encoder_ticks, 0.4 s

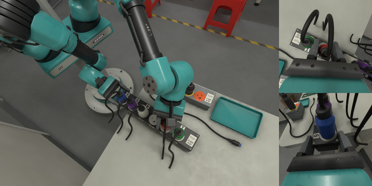R joints -22 61 129 16 -82 162, 582 -36 46, 95 19 -25, 19 -98 0, 70. L joints -14 62 62 15 37 119, 821 -5 123, 30 -54 -79, -88 -48 0, 37. Camera 904 -97 671, -40 19 -90, 68 72 -15
1796,2738,3516,2230,1114,3893,70,1885,2749,2753,2224,2468,3406,37

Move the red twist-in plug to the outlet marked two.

1796,2738,3517,2229,1114,3891,56,1889,2760,2750,2229,2460,3397,27
